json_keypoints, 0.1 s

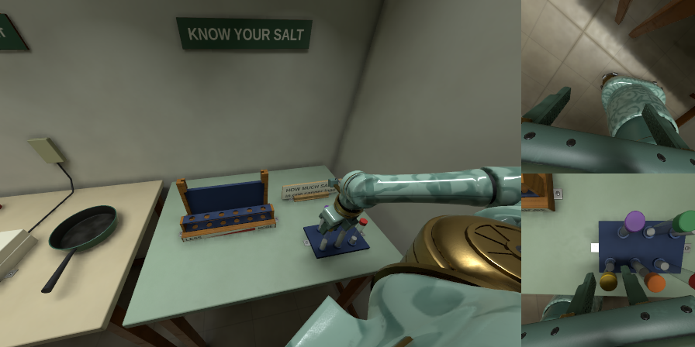R 263 -442 935, 19 -5 -98, -24 -97 0, 40. L 278 239 761, 0 0 -100, 0 -100 0, 110. Base. Head -38 37. Camera 125 -53 1418, 63 -49 -60, -61 -79 0
{"right": {"points": [240.3, -436.0, 1053.0, 270.1, -413.1, 935.2, 255.6, -470.9, 935.4]}, "left": {"points": [278.0, 239.3, 881.2, 277.9, 174.4, 761.1, 278.0, 304.4, 761.2]}, "base": [0.0, 0.0, 0.000], "head": [-0.656, 0.643]}

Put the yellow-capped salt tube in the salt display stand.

{"right": {"points": [239.7, -436.2, 1052.0, 269.8, -413.2, 934.3, 255.3, -471.0, 934.4]}, "left": {"points": [277.9, 239.4, 881.4, 277.9, 174.4, 761.4, 277.9, 304.4, 761.4]}, "base": [0.0, -0.1, 0.000], "head": [-0.655, 0.644]}
